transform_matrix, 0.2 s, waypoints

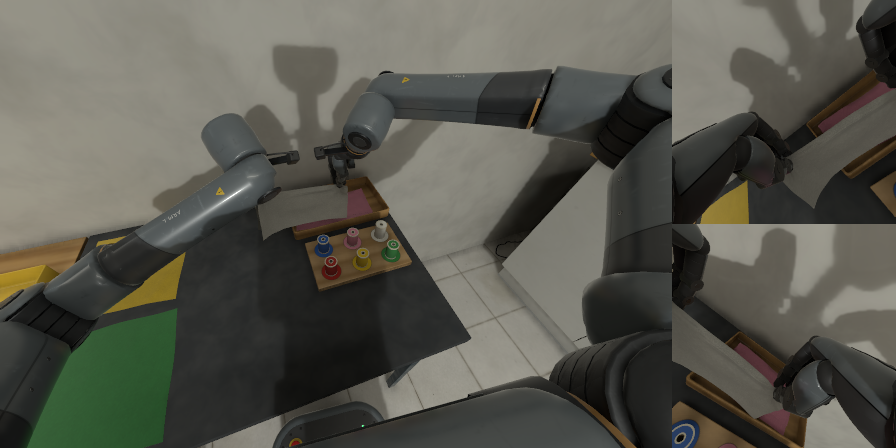R 619 -128 160, -1 0 -100, 99 11 -1, 0, tips 18 38 122, 24 50 123, 6 43 122, -14 43 56. L 598 63 162, -1 1 -100, -99 -10 1, 0, tips 18 -45 121, 24 -57 125, 6 -53 123, -14 -43 57. Base. Head -12 48. Camera 127 -16 554, 65 -14 -74, -21 -98 0
right matrix: -0.105 0.994 -0.006 0.619 0.994 0.105 -0.001 -0.128 0.000 -0.006 -1.000 0.160; gripper: 0.000; thumb: 0.018 0.038 0.122; index: 0.024 0.050 0.123; middle: 0.006 0.043 0.122; ring: -0.014 0.043 0.056
left matrix: 0.101 -0.995 -0.007 0.598 -0.995 -0.101 0.011 0.063 -0.012 0.006 -1.000 0.162; gripper: 0.000; thumb: 0.018 -0.045 0.121; index: 0.024 -0.057 0.125; middle: 0.006 -0.053 0.123; ring: -0.014 -0.043 0.057
base: 0.000 0.000 0.000
head: -0.208 0.839

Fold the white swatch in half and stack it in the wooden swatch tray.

right matrix: -0.104 0.995 0.001 0.622 0.995 0.104 -0.004 -0.185 -0.004 0.000 -1.000 0.160; thumb: 0.021 0.064 0.109; index: 0.023 0.038 0.117; middle: 0.006 0.033 0.115
left matrix: 0.099 -0.995 -0.014 0.601 -0.995 -0.099 0.011 0.006 -0.012 0.012 -1.000 0.163; thumb: 0.021 -0.068 0.109; index: 0.022 -0.039 0.117; middle: 0.006 -0.042 0.117; ring: -0.013 -0.042 0.057
head: -0.207 0.839
